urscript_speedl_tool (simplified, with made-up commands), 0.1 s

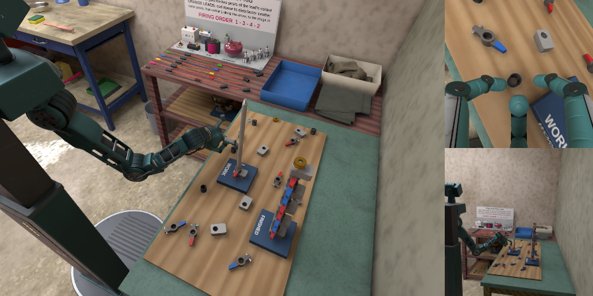R 43 787 735, 65 74 20, 21 7 -97, 40, tips 0 -29 146, 30 17 153, 19 -11 99. Base. Camera 842, 1 73 68, 100 -2 0

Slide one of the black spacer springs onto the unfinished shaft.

speedl(in_tool([-0.032, -0.008, 0.070, 0.00, 0.00, 0.00]), a=5)
rq_move(186)
set_thumb([0.000, 0.011, -0.010])
set_index([0.000, 0.000, 0.000])
set_middle([0.000, 0.000, 0.000])
set_base([0.000, 0.000, 0.00])
